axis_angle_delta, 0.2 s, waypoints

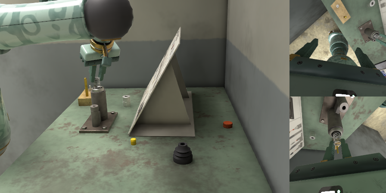R 422 -115 157, 4 50 -87, -100 8 0, 20. L 396 115 306, 0 0 -100, 0 -100 0, 110. Base. Camera -6 -985 400, 55 78 -31, 81 -59 -5

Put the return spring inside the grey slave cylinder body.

right position: 0.0 0.0 -2.3; rotation: -0.36 -0.79 -0.50 0.1; gripper: 1.6
left position: 0.0 0.0 0.0
base: 0.0 0.0 0.0
